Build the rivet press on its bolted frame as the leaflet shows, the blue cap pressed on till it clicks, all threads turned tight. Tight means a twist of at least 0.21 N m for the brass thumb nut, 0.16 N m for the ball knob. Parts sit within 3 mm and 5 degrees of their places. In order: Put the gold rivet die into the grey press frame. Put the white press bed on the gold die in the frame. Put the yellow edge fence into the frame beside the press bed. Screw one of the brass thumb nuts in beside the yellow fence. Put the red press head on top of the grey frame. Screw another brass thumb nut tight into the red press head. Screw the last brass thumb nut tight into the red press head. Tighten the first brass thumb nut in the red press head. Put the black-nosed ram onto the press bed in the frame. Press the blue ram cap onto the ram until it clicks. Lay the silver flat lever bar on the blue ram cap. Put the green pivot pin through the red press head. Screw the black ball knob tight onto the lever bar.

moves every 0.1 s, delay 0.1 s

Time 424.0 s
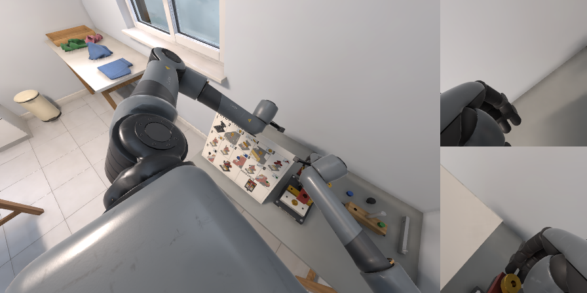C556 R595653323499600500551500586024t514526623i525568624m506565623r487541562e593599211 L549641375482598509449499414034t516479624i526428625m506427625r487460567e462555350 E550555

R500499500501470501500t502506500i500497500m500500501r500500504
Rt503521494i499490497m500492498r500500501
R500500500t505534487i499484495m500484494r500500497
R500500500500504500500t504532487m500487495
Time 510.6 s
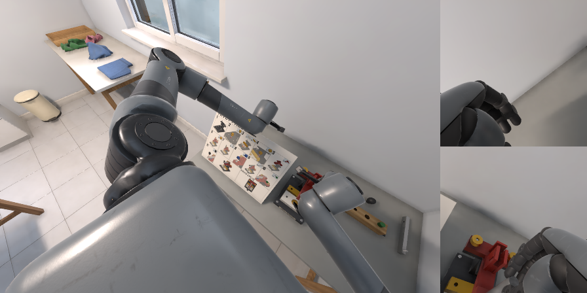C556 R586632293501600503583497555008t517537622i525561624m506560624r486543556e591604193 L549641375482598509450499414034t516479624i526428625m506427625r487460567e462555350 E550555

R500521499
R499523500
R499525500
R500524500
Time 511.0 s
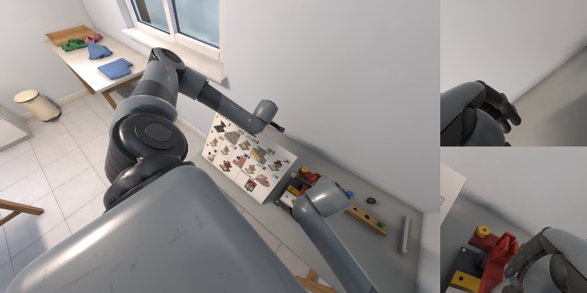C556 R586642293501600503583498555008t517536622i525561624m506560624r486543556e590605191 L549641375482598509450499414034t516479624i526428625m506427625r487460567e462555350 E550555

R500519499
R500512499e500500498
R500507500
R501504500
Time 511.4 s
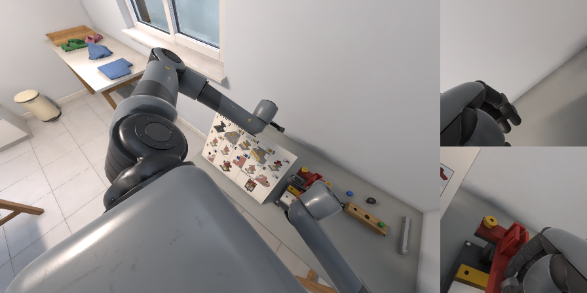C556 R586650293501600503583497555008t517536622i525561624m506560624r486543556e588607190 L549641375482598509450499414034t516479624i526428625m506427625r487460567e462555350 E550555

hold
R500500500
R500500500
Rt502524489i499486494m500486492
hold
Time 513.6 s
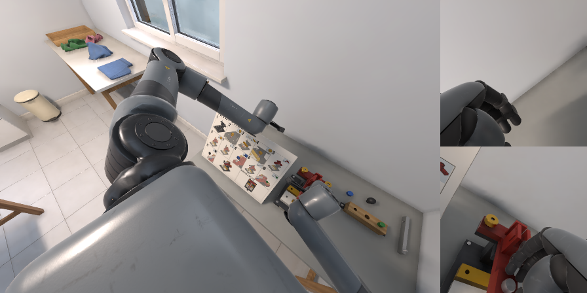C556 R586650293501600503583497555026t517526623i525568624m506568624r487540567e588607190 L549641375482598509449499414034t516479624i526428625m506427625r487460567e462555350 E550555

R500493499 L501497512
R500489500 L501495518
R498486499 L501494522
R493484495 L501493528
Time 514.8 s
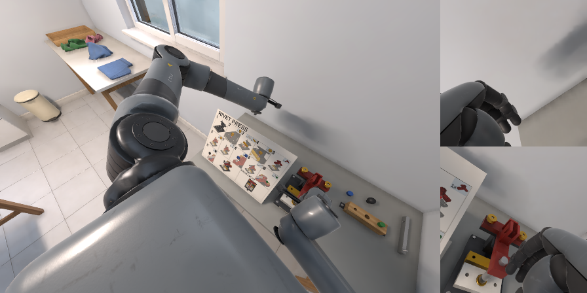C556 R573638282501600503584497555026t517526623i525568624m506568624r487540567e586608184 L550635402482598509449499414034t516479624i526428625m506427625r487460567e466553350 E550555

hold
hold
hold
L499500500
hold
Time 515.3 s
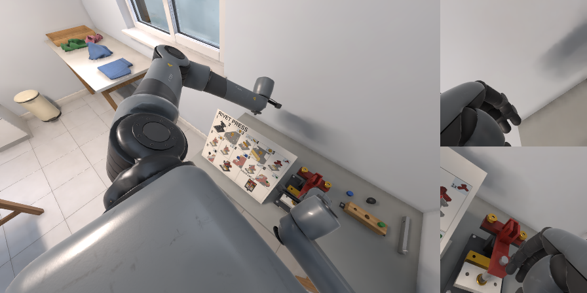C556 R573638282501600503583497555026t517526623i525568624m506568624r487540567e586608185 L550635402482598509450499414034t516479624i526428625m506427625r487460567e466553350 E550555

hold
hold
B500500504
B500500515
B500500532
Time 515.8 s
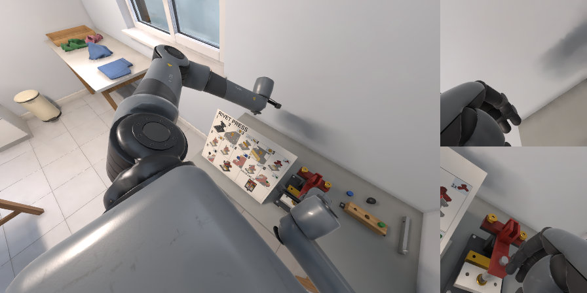C556 R573638282501600503583497555026t517526623i525568624m506568624r487540567e586608185 L550635402482598509450499414034t516479624i526428625m506427625r487460567e466553350 E550555

L497501501 B500500549
R498499501 B500500561
B500500567
L499499500 B500500570
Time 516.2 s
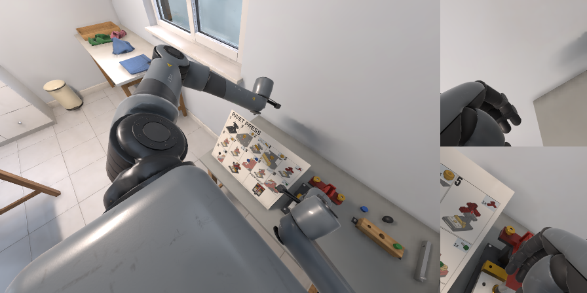C556 R572638282501600503583498555026t517526623i525568624m506568624r487540567e586608185 L549636402482598509450499414034t516479624i526428625m506427625r487460567e465553350 E550555

R500500500 B500500569
L500499499 B500500563
B500500552
R500500499 L501500499 B500500539
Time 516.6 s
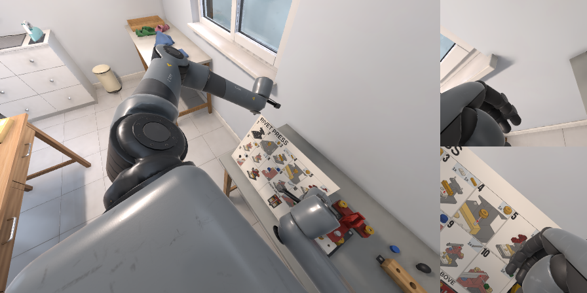C556 R572638282501600503583497555026t517526623i525568624m506568624r487540567e586608185 L549635402482598509450499414034t516479624i526428625m506427625r487460567e465553350 E550555

B500500523
L503499499
R502500498 L503499499
hold
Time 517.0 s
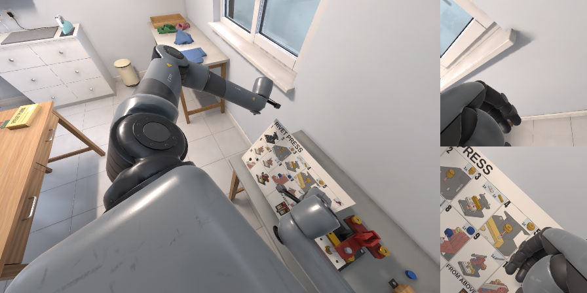C556 R573638282501600503583497555026t517526623i525568624m506568624r487540567e587608184 L550636402482598509449499414034t516479624i526428625m506427625r487460567e466553350 E550555

hold
L499500500
hold
L500500500
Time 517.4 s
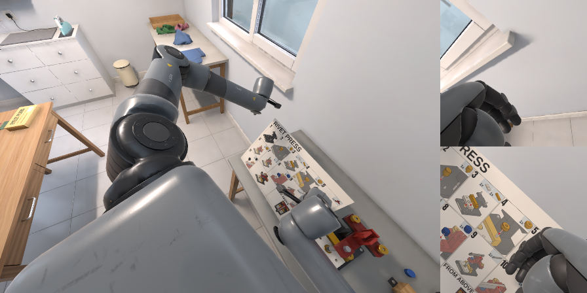C556 R573638282501600503583497555026t517526623i525568624m506568624r487540567e586608184 L550635402482598509450499414034t516479624i526428625m506427625r487460567e465553350 E550555

hold
hold
hold
E498500
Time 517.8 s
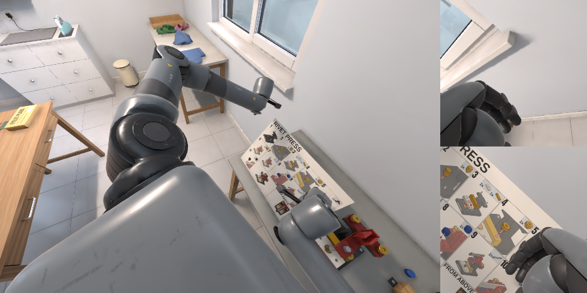C556 R573638282501600503583497555026t517526623i525568624m506568624r487540567e586608184 L550635402482598509450499414034t516479624i526428625m506427625r487460567e465553350 E550555

E483500
E457500
E426500
E395500
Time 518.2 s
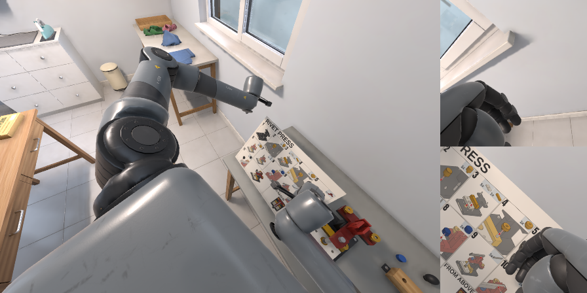C556 R564638292501600503575497567026t517526623i525568624m506568624r487540567e592608197 L524635407481598507463499407034t516479624i526428625m506427625r487460567e448553344 E542555

E370501
E352501
E341501
E340500
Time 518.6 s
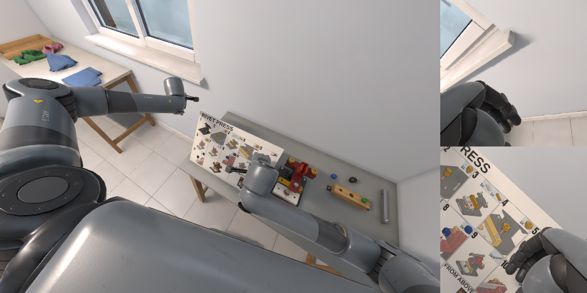C556 R526638315499600503532497595026t517526623i525568624m506568624r487540567e596608247 L434635396480598496513499401034t516479624i526428625m506427625r487460567e399553303 E512555

E346500
E362500
E386500
E416500
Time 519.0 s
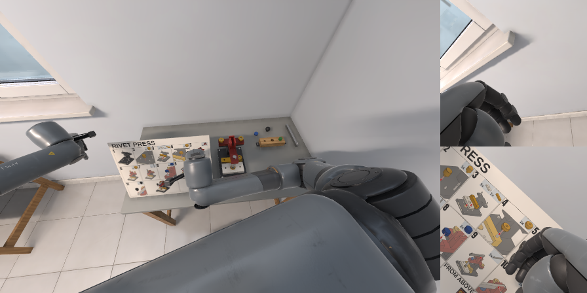C556 R469638313497600502468497595026t517526623i525568624m506568624r487540567e566608301 L346635321486598485571499429034t516479624i526428625m506427625r487460567e375553227 E475555

E449500
hold
hold
hold
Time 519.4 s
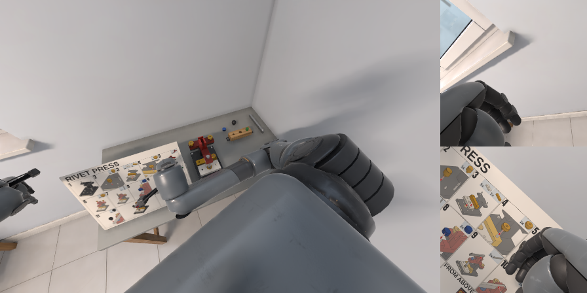C556 R450638303497600501447497585026t517526623i525568624m506568624r487540567e548608314 L329635284490598482585499447034t516479624i526428625m506427625r487460567e379553198 E462555

hold
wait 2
R502493502t500497500i500503500m500503500
R505485505500501500500t500492500i501508500m500508500
R512483512
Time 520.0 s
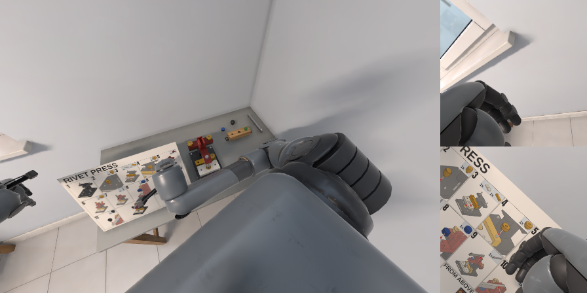C556 R451636304497600501447497585029t517524623i526569624m506569624r487540567e548607315 L329635283490598482585499448034t516479624i526428625m506427625r487460567e379553197 E461555

R519486520500502500500
R527493528500502500500
R533500534500503500500e542480506
R536505538500504500500e546475504
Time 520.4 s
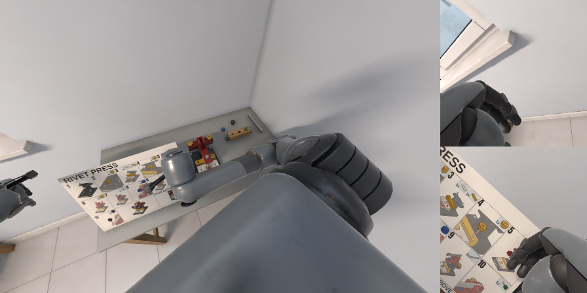C556 R458631312497600501449497586041t517518623i526576624m506576624r487540567e557604317 L329635283490598482585499448034t516479624i526428625m506427625r487460567e380553197 E461555

R536508540500504500500
R537510539500504499500
R536509539500505499500
R535509540500505500500
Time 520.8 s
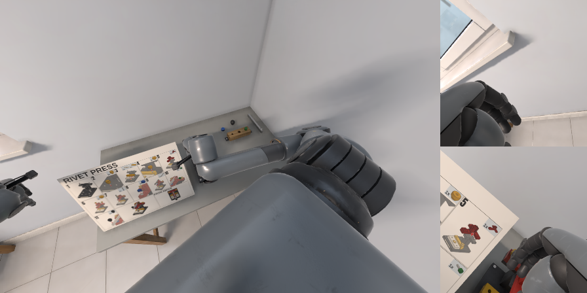C556 R474634328498600501454498589042t517518623i526576624m506576624r487540567e576593317 L329635283490598482585499448034t516479624i526428625m506427625r487460567e379553197 E461555

R533510542500505500500e528469497
R530510545500505500500
R526510547500506500500
R523510548500506500500
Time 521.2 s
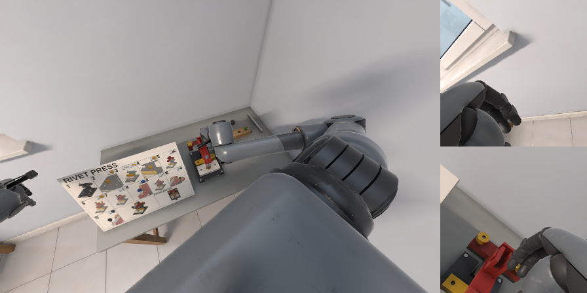C556 R488639347498600500460499592042t517518623i526576624m506576624r487540567e588580315 L329635283490598482585499448034t516479624i526428625m506427625r487460567e379553197 E461555

R519510549500505500500
R516509551500505500500e495495507
R513509552500506500500e491499510
R511509552500505500500
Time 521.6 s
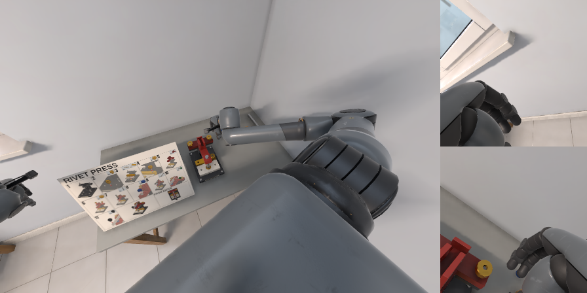C556 R496644368498600500468500595042t517518623i526576624m506576624r487540567e589576317 L329635283490598482585499448034t516479624i526428625m506427625r487460567e379553197 E461555

R509510552500505500500
R509511552501505500500
R509515550501505500500
R509523546500505500500
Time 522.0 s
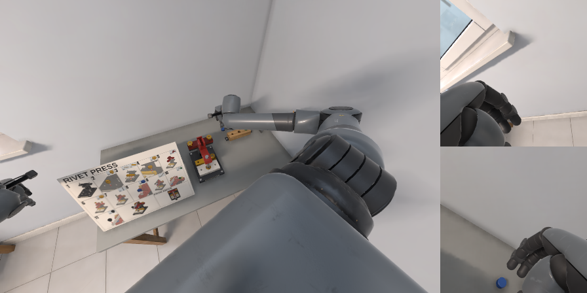C556 R501648391499600499475500597042t517518623i526576624m506576624r487540567e583579321 L329635283490598482585499448034t516479624i526428625m506427625r487460567e379553197 E461555

R507533540500504499500
R505541530501503499500
R503545519501503500500
R502543509501503500500e476519499
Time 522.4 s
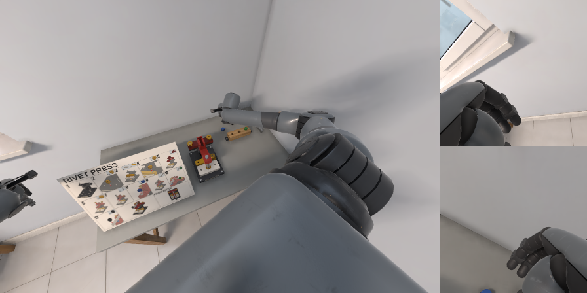C556 R504662409500600499481501598042t517518623i526576624m506576624r487540567e571587325 L329635283490598482585499448034t516479624i526428625m506427625r487460567e379553197 E461555

R500537503501502500500
R499529500
R499521499500501500500
R500512499
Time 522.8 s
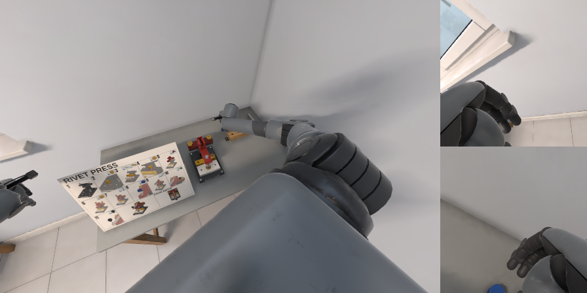C556 R505678411499600499484501599042t517518623i526576624m506576624r487540567e562594324 L329635283490598482585499448034t516479624i526428625m506427625r487460567e379553197 E461555

hold
hold
hold
hold
hold
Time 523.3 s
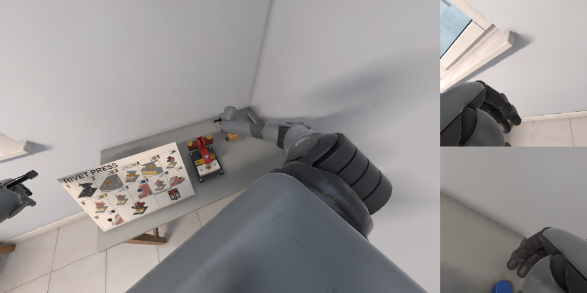C556 R505681411499600499485501599042t517518623i526576624m506576624r487540567e560596323 L329635283490598482585499448034t516479624i526428625m506427625r487460567e379553197 E461555

hold
R501500500
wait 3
R500504501
R500508501
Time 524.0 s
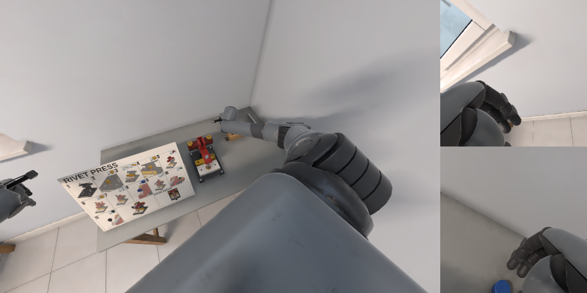C556 R505681411499600499485501599042t517518623i526576624m506576624r487540567e560595323 L329635283490598482585499448034t516479624i526428625m506427625r487460567e379553197 E461555

R499510500
R499509500501500500500
R500507500
R500505500t500503500i500498500m500498500
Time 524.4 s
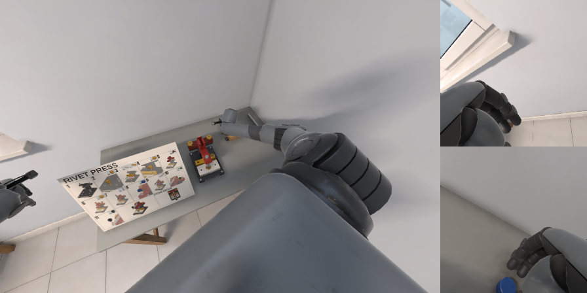C556 R505685411500600499485500599042t517518623i526576624m506576624r487540567e558597323 L329635283490598482585499448034t516479624i526428625m506427625r487460567e379553197 E461555

R499504500t500504500i500499500m500499500
R500504500t501516498i500494500m500493499r500500498
Rt500502500i500497500m500497500r500501500
Rt501510498i500495499m500495499r500500499
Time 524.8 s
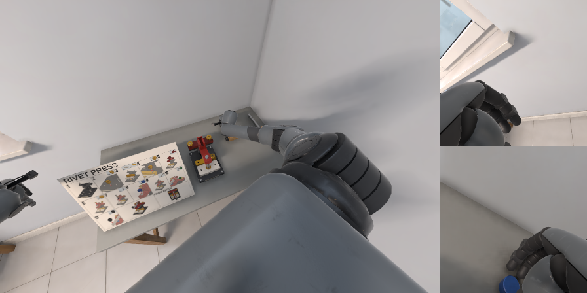C556 R505687411500600500485500599030t517526623i526573624m506572624r487540566e556598323 L329635283490598482585499448034t516479624i526428625m506427625r487460567e379553197 E461555

Rt501517495i499490498m500491497r500500497
Rt503528490i499486496m500486495r500500497
Rt503528488i499485496m500485495r500500497
Rt504527488i499483495m500485495r500500497
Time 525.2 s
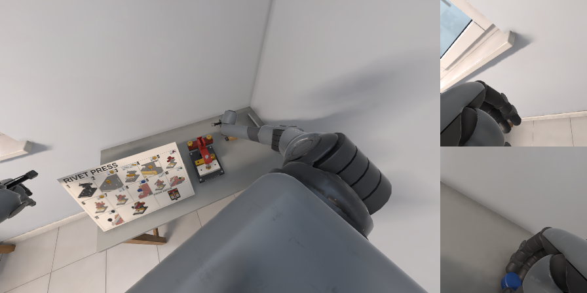C556 R505687411500600500485500599017t517534621i525568623m506567623r487540563e556598323 L329635283490598482585499448034t516479624i526428625m506427625r487460567e379553197 E461555

Rt504527488i499482495m500485495
Rm500484494r500500497
Rt504528487m500485494r500500497
hold
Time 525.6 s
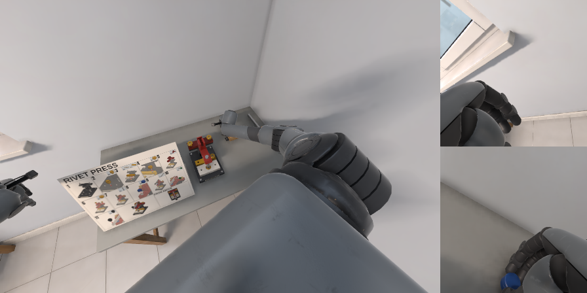C556 R505687411500600500485500599017t517534621i525567624m506566623r487540560e556598323 L329635283490598482585499448034t516479624i526428625m506427625r487460567e379553197 E461555

hold
R500495499r500501498
R501490498
R501483496
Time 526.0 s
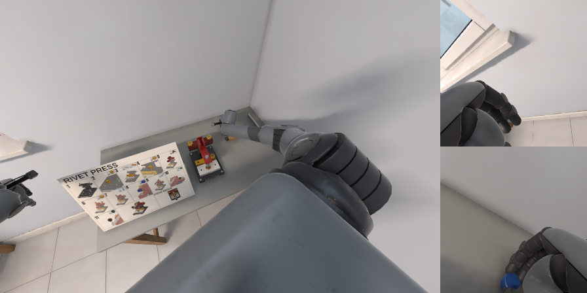C556 R505686411500600500485500599016t517534621i525567624m506566623r487541558e557598322 L329635283490598482585499448034t516479624i526428625m506427625r487460567e379553197 E461555

R501478490500501500500r500502499
R503475481500502500500
R505474471499503500500e534487493
R507474462499503500500
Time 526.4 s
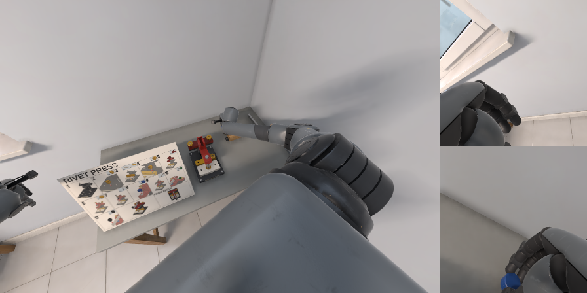C556 R506675403500600500488500599016t517534621i525567624m506566623r486543556e570593320 L329635283490598482585499448034t516479624i526428625m506427625r487460567e379553197 E461555

R507476455500504500500
R506479451500505500500
R503480450499505500500
R499480451499505500500
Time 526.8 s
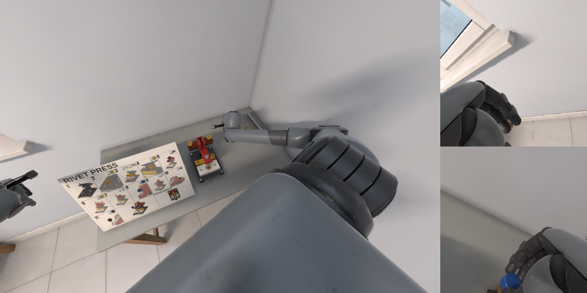C556 R508665386499600500494500600016t517534621i525567624m506566623r486543556e581590315 L329635283490598482585499448034t516479624i526428625m506427625r487460567e379553197 E461555

R494480451499505500500e515495489
R488480452499505499500e507499493
R482480453499505499500e499507494
R476481456499505500500e492514496
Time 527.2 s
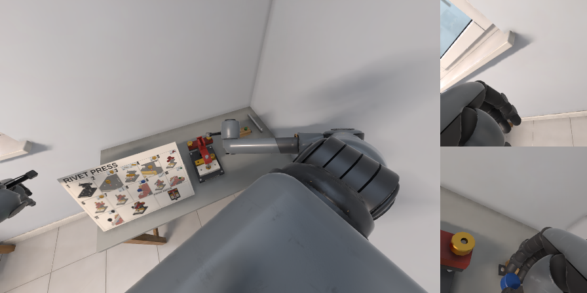C556 R505656365499600500501500600016t517534621i525567624m506566623r486543556e588588310 L329635283490598482585499448034t516479624i526428625m506427625r487460567e379553197 E461555

R472482459499505500500e485519499
R470482461500504500500e478522501
R470483464500503500500e475522501
R473487469499503500500e474520501
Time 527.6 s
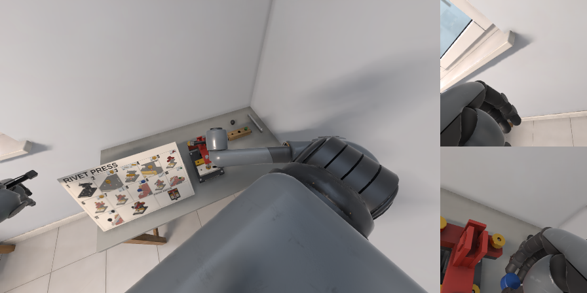C556 R493647348499600500508500600016t517534621i525567624m506566623r486543556e583595308 L329635283490598482585499448034t516479624i526428625m506427625r487460567e379553197 E461555

R478491474e477516501
R484499481500501500500
R490506489
R496505495
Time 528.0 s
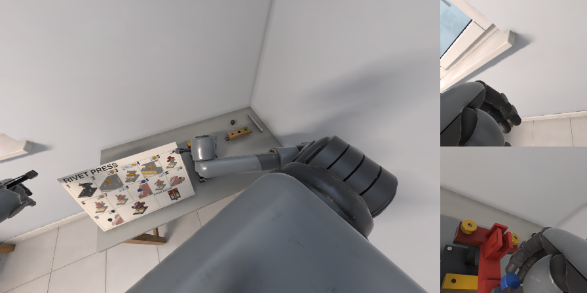C556 R485645338498600500511500599016t517534621i525567624m506566623r486543556e574602309 L329635283490598482585499448034t516479624i526428625m506427625r487460567e379553197 E461555

hold
hold
hold
R500502499
R500503498501500500500
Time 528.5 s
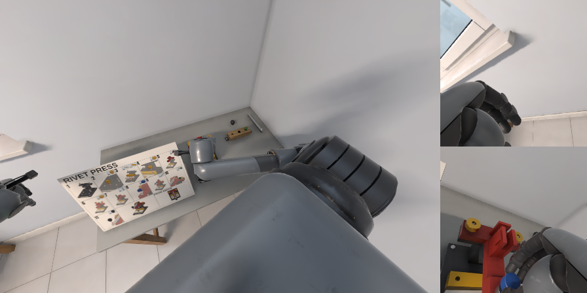C556 R484646337498600500511501599016t517534621i525567624m506566623r486543556e572604308 L329635283490598482585499448034t516479624i526428625m506427625r487460567e379553197 E461555

R500504498501500501500
R500504498501500501500
R500503498
R500503499
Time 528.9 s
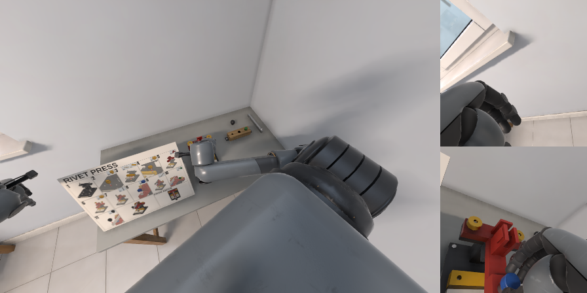C556 R484648336498600501511499599016t517534621i525567624m506566623r486543556e573604307 L329635283490598482585499448034t516479624i526428625m506427625r487460567e379553197 E461555

R501502500
R501501501
R500500501
R499501501
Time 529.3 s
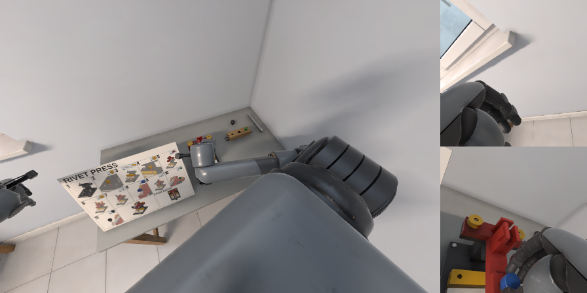C556 R484648336498600501511499599016t517534621i525567624m506566623r486543556e573604307 L329635283490598482585499448034t516479624i526428625m506427625r487460567e379553197 E461555

R499501500
R499500499
R500500498
R501500498
